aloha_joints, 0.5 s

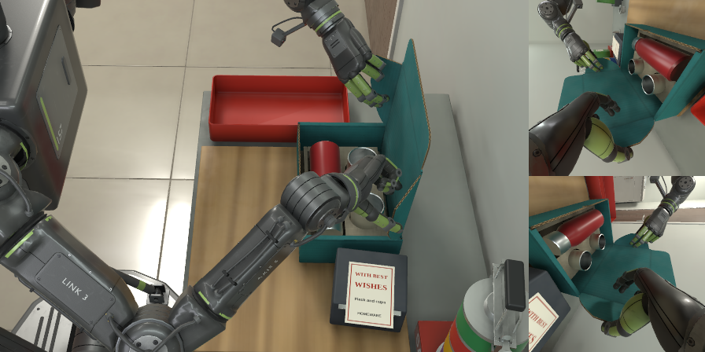R joints 52 28 -35 93 59 -61 -69, 635 -111 192, 77 -2 -64, 2 100 0, 63, tips 15 4 124, 23 83 125, 6 82 125, -10 40 63, -21 39 57. L joints 78 50 -77 92 85 -34 -67, 634 169 190, 77 1 -64, -2 100 0, 69, tips 15 -1 124, 23 -85 125, 6 -85 125, -10 -40 66, -21 -39 59. Torso joints 458. Camera 441 -790 1086, -1 63 -77, 100 2 0
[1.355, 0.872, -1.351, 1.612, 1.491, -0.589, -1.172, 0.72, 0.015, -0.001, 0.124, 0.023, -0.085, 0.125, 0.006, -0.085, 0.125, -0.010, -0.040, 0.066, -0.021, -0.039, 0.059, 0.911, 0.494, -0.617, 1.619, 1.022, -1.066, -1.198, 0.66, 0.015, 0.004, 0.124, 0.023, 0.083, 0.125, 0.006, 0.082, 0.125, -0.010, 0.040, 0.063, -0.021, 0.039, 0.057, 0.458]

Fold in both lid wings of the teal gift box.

[1.292, 0.844, -1.212, 1.523, 1.945, -0.846, -1.760, 0.67, 0.015, -0.008, 0.125, 0.023, -0.087, 0.125, 0.006, -0.087, 0.125, -0.010, -0.040, 0.067, -0.021, -0.039, 0.060, 0.952, 0.499, -0.603, 1.530, 1.413, -1.201, -1.593, 0.68, 0.015, 0.007, 0.124, 0.023, 0.087, 0.125, 0.006, 0.087, 0.125, -0.010, 0.040, 0.066, -0.021, 0.039, 0.059, 0.458]
